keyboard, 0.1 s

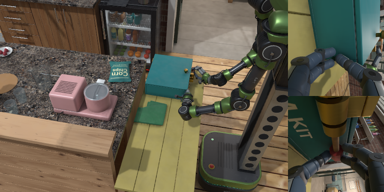R 374 1396 1630, -67 -6 74, 4 -100 -4, 16, tips 0 -16 145, 12 18 147, -12 15 146. L 276 1401 1373, 1 55 83, 33 -79 52, 0, tips 0 8 144, 12 -9 147, -12 -9 146. Base. Camera 1472, 0 72 70, 100 1 0

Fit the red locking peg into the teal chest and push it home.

R> s2 x15 L> z10 thumb 0 1 0
